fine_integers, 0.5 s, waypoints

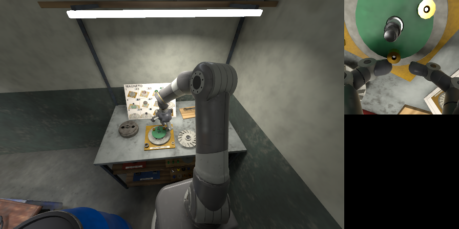R 572 49 67, 0 0 -100, 93 36 0, 26, tips 0 -28 159, 30 125 157, 0 22 160, -30 123 159. Camera 20 135 752, 69 -18 -71, -25 -97 0
57176,4865,6679,17809,25837,41,2590,0,-2753,15937,3034,12495,15666,0,2167,15969,-3034,12282,15874

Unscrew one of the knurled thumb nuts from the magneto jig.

53970,6735,6679,17771,25849,25,2295,0,-2424,15830,3034,12471,15677,0,2230,15959,-3034,12508,15718
